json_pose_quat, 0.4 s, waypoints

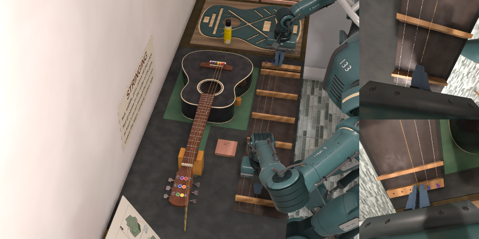R 312 -457 738, 1 1 -100, 100 -1 1, 5. L 316 211 738, -1 0 -100, -100 0 1, 0. Base. Camera 284 1339 2086, 17 -71 -69, -98 -22 -2
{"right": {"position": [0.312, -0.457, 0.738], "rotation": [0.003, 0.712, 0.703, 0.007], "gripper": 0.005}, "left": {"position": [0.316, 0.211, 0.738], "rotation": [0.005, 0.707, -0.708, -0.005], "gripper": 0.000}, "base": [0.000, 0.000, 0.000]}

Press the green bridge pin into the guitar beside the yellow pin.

{"right": {"position": [0.379, -0.419, 0.846], "gripper": 0.000}, "left": {"position": [0.359, 0.248, 0.856], "rotation": [0.003, 0.708, -0.706, -0.007]}}
